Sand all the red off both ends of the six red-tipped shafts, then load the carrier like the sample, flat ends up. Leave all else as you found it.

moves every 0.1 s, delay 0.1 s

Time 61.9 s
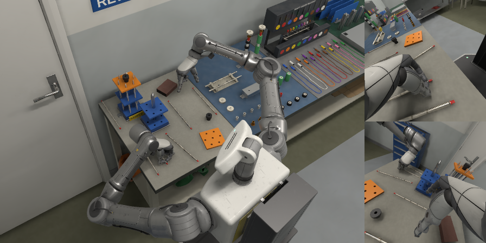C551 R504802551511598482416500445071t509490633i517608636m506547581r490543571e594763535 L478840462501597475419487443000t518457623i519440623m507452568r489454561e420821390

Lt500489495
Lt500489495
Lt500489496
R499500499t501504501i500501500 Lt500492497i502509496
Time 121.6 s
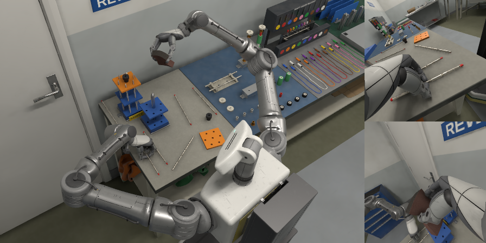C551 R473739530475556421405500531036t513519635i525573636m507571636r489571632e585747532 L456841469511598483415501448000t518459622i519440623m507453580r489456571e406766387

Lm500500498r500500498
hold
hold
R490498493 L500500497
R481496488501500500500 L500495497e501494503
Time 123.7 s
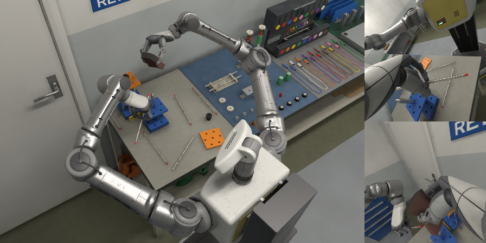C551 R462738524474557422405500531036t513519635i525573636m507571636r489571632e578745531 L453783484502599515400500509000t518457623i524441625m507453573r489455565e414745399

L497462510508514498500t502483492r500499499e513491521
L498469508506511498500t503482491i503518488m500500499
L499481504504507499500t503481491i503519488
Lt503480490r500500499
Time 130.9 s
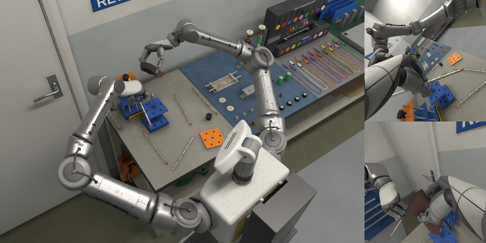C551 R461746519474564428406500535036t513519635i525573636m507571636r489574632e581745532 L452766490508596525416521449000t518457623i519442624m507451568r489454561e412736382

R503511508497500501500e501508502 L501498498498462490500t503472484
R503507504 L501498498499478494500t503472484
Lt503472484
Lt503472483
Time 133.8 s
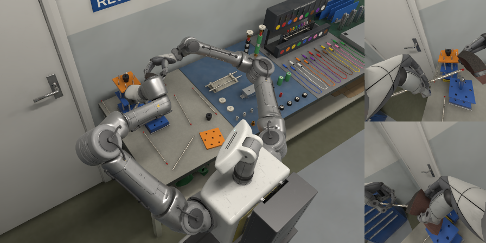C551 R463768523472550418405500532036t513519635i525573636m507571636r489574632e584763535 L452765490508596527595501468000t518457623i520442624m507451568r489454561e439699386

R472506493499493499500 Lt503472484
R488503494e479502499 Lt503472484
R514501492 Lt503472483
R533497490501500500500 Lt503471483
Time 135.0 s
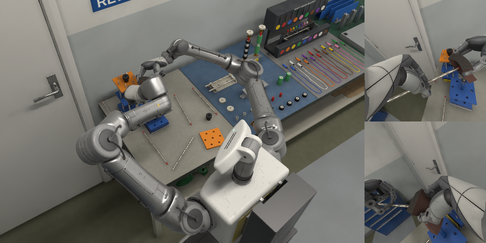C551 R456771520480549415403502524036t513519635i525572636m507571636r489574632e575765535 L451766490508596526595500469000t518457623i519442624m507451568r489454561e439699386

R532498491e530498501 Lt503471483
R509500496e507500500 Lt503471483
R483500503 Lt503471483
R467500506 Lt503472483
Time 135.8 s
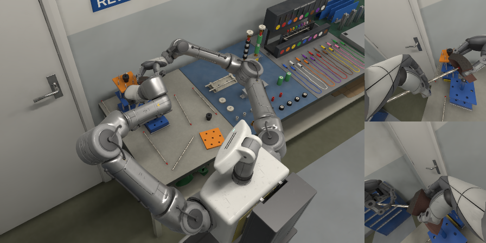C551 R457771520479549416403502526036t513519635i525572636m507571636r489574632e580764535 L451766490508596526595500469000t518457623i519442624m507451568r489454561e439699386

R534498488501509502500e547489499 Lt502471483
R511500495500510501500e526490498 Lt503472483
R486500504500509501500e499494499 Lt503471483
R470500511500507501500 Lt503472484
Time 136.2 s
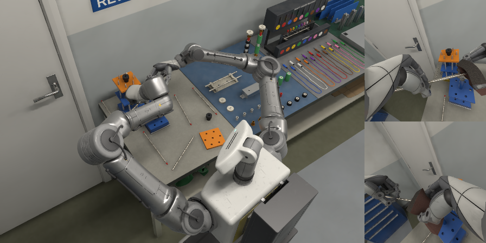C551 R467770518468550419407500537035t513520635i525573636m507571636r489574632e593760535 L453765490508596526595501468000t518457623i520442624m507451568r489454561e439699386

R470500512 Lt502472484
R491499502 Lt502472484
R515499491 Lt502472483
R530498485 Lt502471483
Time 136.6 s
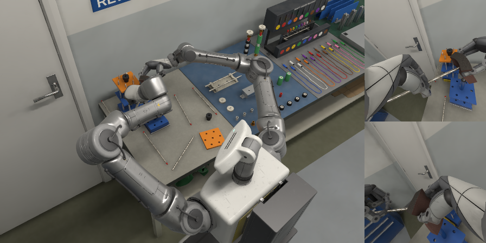C551 R457771521463549421409499542036t513519635i525572636m507571636r489574632e586761535 L451766490508596526595500469000t518457623i519442624m507451568r489454561e439699386

R529499484500501500500 Lt502471483
R509500494 Lt503471483
R485500505e481502502 Lt503471483
R470499512e465505503 Lt503472483
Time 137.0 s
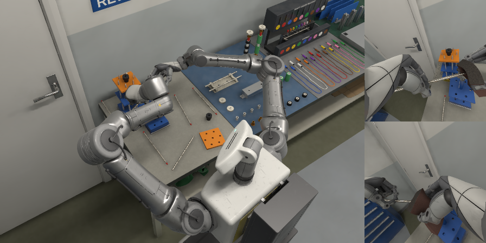C551 R467770517461549422410499544035t513520635i525573636m507571636r489574632e596759534 L453765490508596526595501468000t518457623i520442624m507451568r489454561e439699386

R470499512e465505502 Lt502472483
R491499502e486502501 Lt502472484
R515498491e514497499 Lt502471483
R530498485 Lt502471483
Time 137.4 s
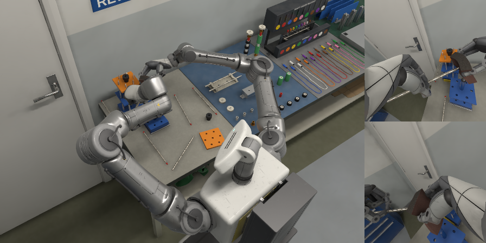C551 R457771521463549421409500543036t513519635i525572636m507571636r489574632e586760535 L451766490508596526595500469000t518457623i519442624m507451568r489454561e439699386

R530499484 Lt502471483
R509499494 Lt502471483
R486499506500499500500 Lt503471483
R483495514500497499500 Lt503472483
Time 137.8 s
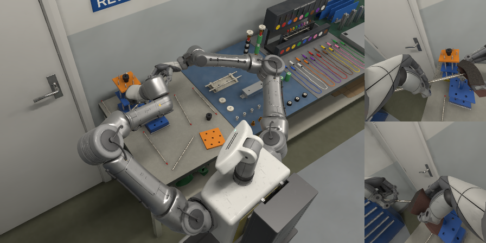C551 R467770517462549422410499544035t513520635i525573636m507571636r489574632e596758534 L453765490508596526595501468000t518457623i520442624m507451568r489454561e439699386

R495491517501495499500 Lt502472483
R504488516501494499500 Lt502472484
R505489513500493499500 Lt502472484
R503493507 Lt502472484
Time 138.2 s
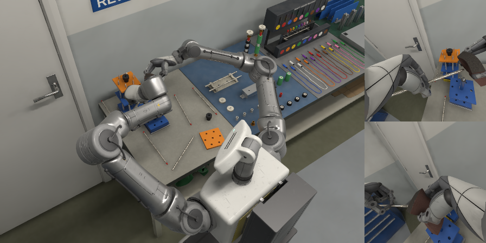C551 R463768524467550420407500538035t513520635i525573636m507571636r489574632e588761535 L452766490508596526595500468000t518457623i520442624m507451568r489454561e439699386

R500497502500498500500 Lt502472484
Lt502472484
R500499498 Lt502472484
Lt502472484
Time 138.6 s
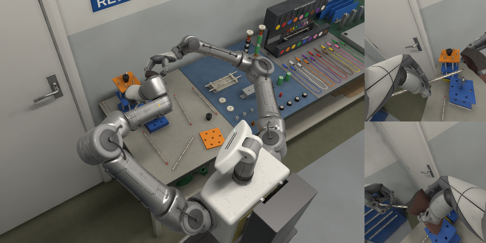C551 R464766526471550418406500534035t513520635i525573636m507571636r489574632e586762535 L452765490508596526595500468000t518457623i520442624m507451568r489454561e439699386

Lt502472484
Lt502472484
R499500499 L499499499t502472484
Lt502472483
Lt502472483
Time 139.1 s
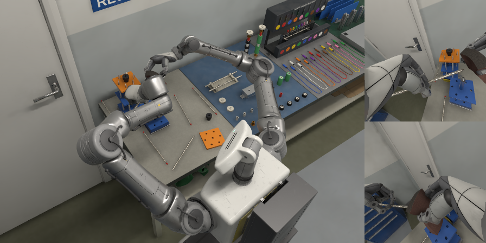C551 R464767526471550418406500534035t513520635i525573636m507571636r489574632e586762535 L452765490508596526595501468000t518457623i520442624m507451568r489454561e439699386

L500499498t502472484
Lt502472484
R500493498 L504505499500502499500t502472484
R500482498 L511517502500507499500t502472483
R500472498e493485498 L519530505500513500500t502472483e492512513
R500468498 L524539507501517500500t502472484e490516517
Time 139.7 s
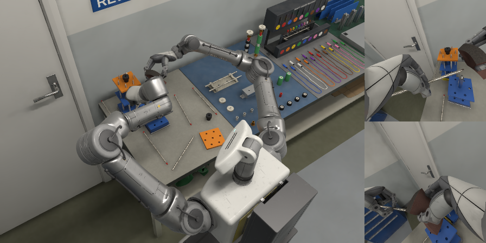C551 R464764526471550418406500534035t513520635i525573636m507571636r489574632e585761535 L454769491510596526593500464000t518457623i520442624m507451568r489454561e438700387

R501473498 L527543508501519500500t502472484e488521521
L529546508501519499500t502472484e486526524
R500496499 L529547509501519499500t502472483e486530525
L529547509501520499500t502472483e487533526
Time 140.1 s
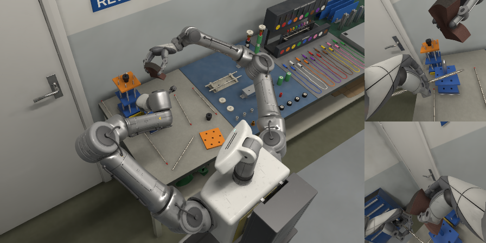C551 R464754526471550419406500534035t513520635i525573636m507571636r489574632e584755534 L465786494516596523582500443000t518457623i520442624m507451568r489454561e434708395

R500499498 L529546509500520499500t502472484
L529545508501520499500t502472484
L529546508501520499500t502472484
L529547509501520499500t502472483e492542528
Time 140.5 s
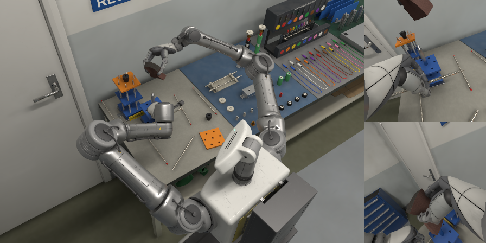C551 R464754526471550418406500534035t513520635i525573636m507571636r489574632e584755534 L477805499522596518563500422000t518457623i520442624m507451568r489454561e429721406

L528547509501519499500t502472483e496542528
L528547509501518499500t502472484
L523545507501515499500t502472484
L513540504501509499500t502472484
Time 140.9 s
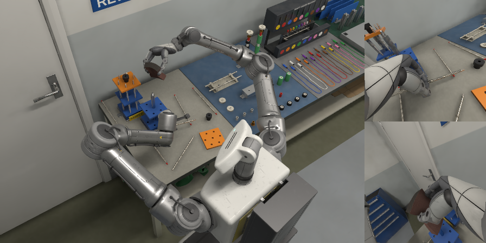C551 R464754526471550419406500534035t513520635i525573636m507571636r489574632e584755534 L488824502526596511540500408000t518457623i520442624m507451568r489454561e428737417

L505533500501504500500t502472483e497533510
L501525498t502472483
L500516499t502472484
Lt502472484
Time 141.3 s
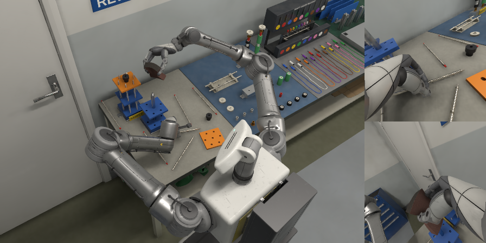C551 R464754526471550418406500534035t513520635i525573636m507571636r489574632e584755534 L492838504527596509532500405000t518457623i520442624m507451568r489454561e426750422

Lt502472484
Lt502472484
Lt502472484
L500500499t501483492i503516490
Lt500498499i500502499
Lt500501500i500499500
hold
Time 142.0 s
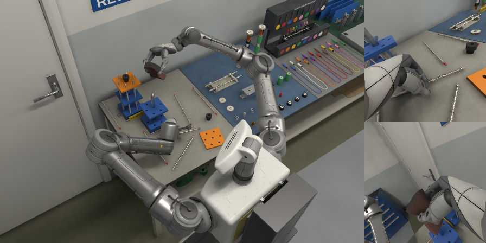C551 R464754526471550418406500534035t513520635i525573636m507571636r489574632e584755534 L492840504528596510532500405000t518458623i519441624m507451568r489454561e426753422

Lt500501500i500499500
Lt500501500i500499500
Lt499505500i499495500
Lt499509500i499491500m500501505r500502505
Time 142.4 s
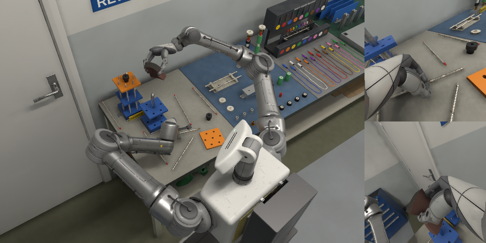C551 R464754526471550418406500534035t513520635i525573636m507571636r489574632e584755534 L492840504528596510532500405000t518459623i520440624m507451568r489454561e426753422

Lt498510499i498489499m500502508r500501506
Lt499509499i499494500m500502508r500501506
Li500499500m499500506r500501506
Lt500500501m499500505
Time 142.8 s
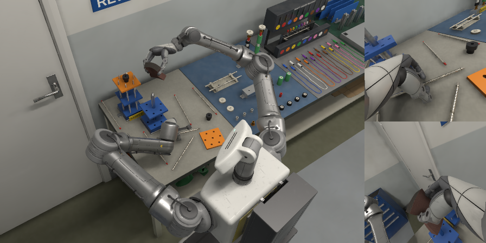C551 R464754526471550418406500534035t513520635i525573636m507571636r489574632e584755534 L492840504527596510532500405012t516470622i518430623m507453576r489455567e426753422

Lt500497500r500501503
Li500501500m500500502
Lt500496499i500505499
Lt500492497i501510496m500500497r500500497
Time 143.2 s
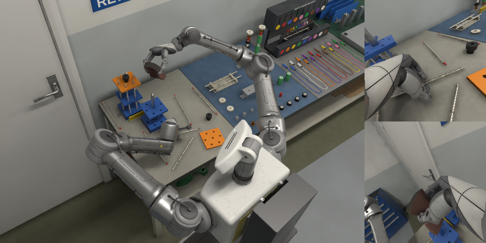C551 R464754526471550418406500534035t513520635i525573636m507571636r489574632e584755534 L492840504527596510532500405009t517468622i518432623m507453580r489457571e426753422

Lt500500501i499500500m500500501r500500501
Lm500500501r500500501
Lt499504502i499494502
hold
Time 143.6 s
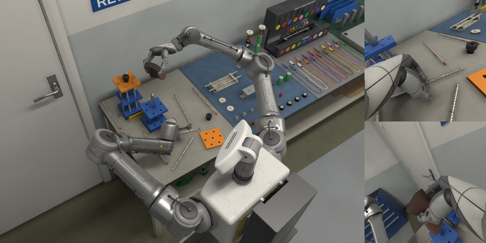C551 R464754526471550418406500534035t513520635i525573636m507571636r489574632e584755534 L492840504527596510532500405007t517466622i518432623m507453580r489457571e426753422

hold
L497484496t500498500i500503500
L493468493t500495499i500504499m500500499
L483458485t501489497i502510496m500500497r500500497e493461474
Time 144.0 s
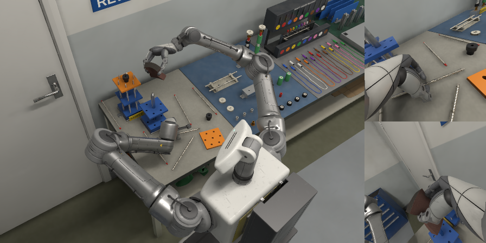C551 R464754526471550418406500534035t513520635i525573636m507571636r489574632e584755534 L491837503528596510532500405007t517466622i518432624m507453580r489456571e426751421

L474458477t502483494i503515493m500500496e489459463
L468458473t500502501i500499502m500500502r500500501e488460455
L467459472i498493504m500500502e490462452
L466459472i498492504e494462450
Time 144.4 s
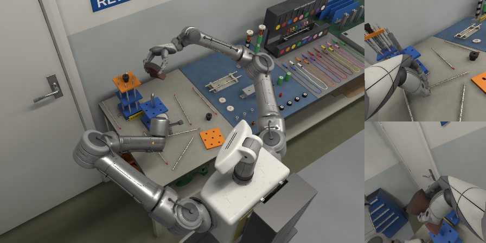C551 R464754526471550418406500534035t513520635i525573636m507571636r489574632e584755534 L481820495528596510533501405000t518458620i520440622m507454578r489457570e422736407

L467459472m500500501e498462449
L467459472
L467459472499501500500t500501500
L464461474
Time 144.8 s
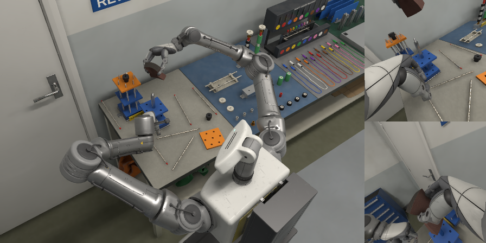C551 R464754526471550418406500534035t513520635i525573636m507571636r489574632e584755534 L466802482528595510532501405004t517464622i518434624m507453580r489456572e421718380

L460463477499502501500
L454474486500506503500e510481468
L450484495500510504500e499499481
L453499506500514505500e492511500
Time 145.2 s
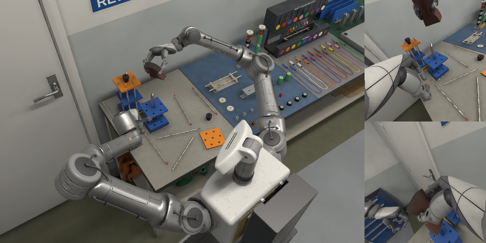C551 R464754526471550419406500534035t513520635i525573636m507571636r489574632e584755534 L451791476527596509527501404004t517465622i518434624m507453580r489456572e425710367

L462508513500517506500
L473513518501519507500
L481515519502519507500
L485516519503519507500
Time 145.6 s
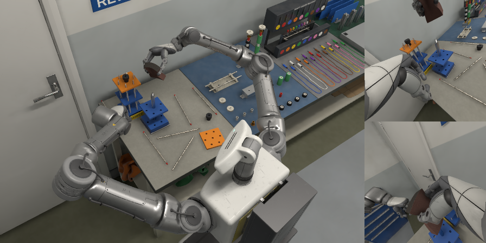C551 R464754526471550419406500534035t513520635i525573636m507571636r489574632e584755534 L436795481521598504503503400005t517465622i518434624m507453580r489456572e420717369

L485517519503519507500
L484517519503519506500
L484517519504519505500
L485516519505519505500
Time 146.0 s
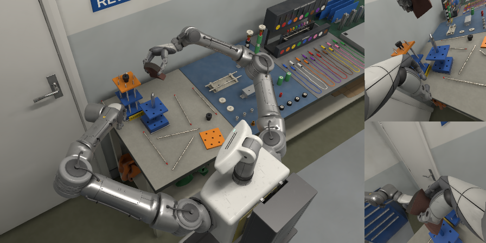C551 R464754526471550419406500534035t513520635i525573636m507571636r489574632e584755534 L429802490513599503476506403005t517465622i518434624m507453580r489456572e414730378

L485516518505519505500
L485516518505519505500e496534528
L485516518505519505500
L485516520505519504500
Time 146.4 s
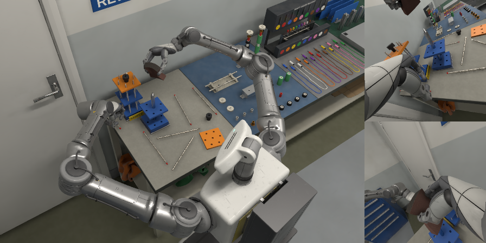C551 R464754526471550419406500534035t513520635i525573636m507571636r489574632e584755534 L422809498508599506450510414005t517465622i518434624m507453580r489456572e410744387

L484516519505519504500
L483517519506519504500
L485518518506519503500
L491525517506517502500
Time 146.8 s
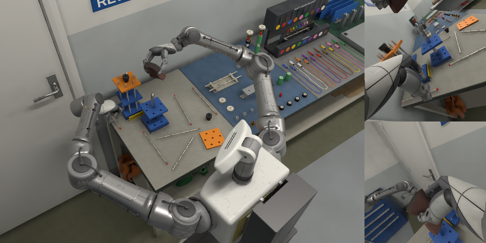C551 R464754526471550419406500534035t513520635i525573636m507571636r489574632e584755534 L415816506506599512428512431005t517465622i518434624m507453580r489456572e411758399

L498532515505514502500e516529536
L507536510503508502500e511524524
L514533505501503501500e506518513
L511520501e503513506
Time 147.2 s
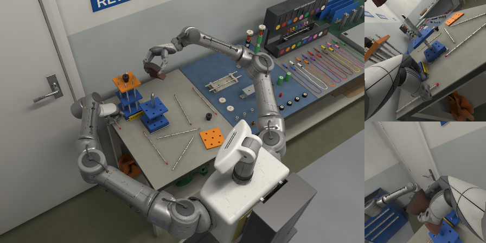C551 R464754526471550418406500534035t513520635i525573636m507571636r489574632e584755534 L416831512506599516418514445005t517465622i518434624m507453580r489456572e416771411

hold
L501499498
L501499498
hold
